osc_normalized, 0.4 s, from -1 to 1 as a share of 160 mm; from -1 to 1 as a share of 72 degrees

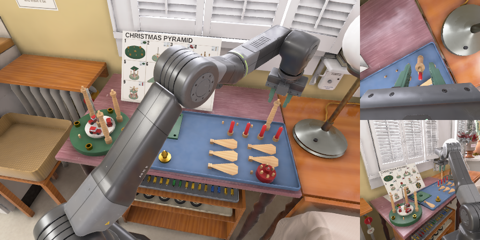R 754 -258 154, 20 0 -98, 0 -100 0, 40. Base. Camera 61 -282 643, 60 38 -70, 54 -84 1

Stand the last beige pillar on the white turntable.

[0.014, 0.001, -0.066, 0.000, 0.000, 0.000, 0.26, 0.000, 0.000, 0.000]
